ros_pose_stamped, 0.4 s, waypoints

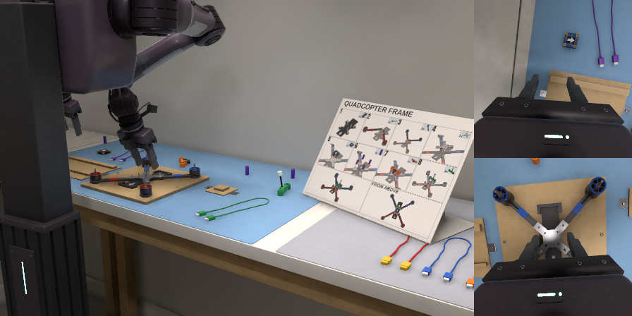R 324 17 65, 37 -5 -93, -14 -99 0, 57. L 430 423 109, 35 10 -93, -5 -99 -13, 57. Base. Camera -895 -925 494, 86 44 -26, 46 -89 -1
right_pose: {position: {x: 0.3237, y: 0.0165, z: 0.0646}, orientation: {x: 0.980, y: -0.070, z: 0.189, w: 0.012}}
right_gripper: {position: 0.0568}
left_pose: {position: {x: 0.4297, y: 0.4225, z: 0.1094}, orientation: {x: -0.982, y: 0.036, z: -0.175, w: 0.057}}
left_gripper: {position: 0.0573}
base: {forward: 0.0000, left: 0.0000, turn_left: 0.000}

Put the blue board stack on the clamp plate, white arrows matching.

right_pose: {position: {x: 0.3393, y: -0.0544, z: 0.0940}, orientation: {x: 0.980, y: -0.060, z: 0.185, w: 0.031}}
left_pose: {position: {x: 0.5133, y: 0.3914, z: 0.0805}, orientation: {x: -0.976, y: 0.067, z: -0.208, w: -0.010}}
base: {forward: 0.0001, left: -0.0001, turn_left: 0.000}
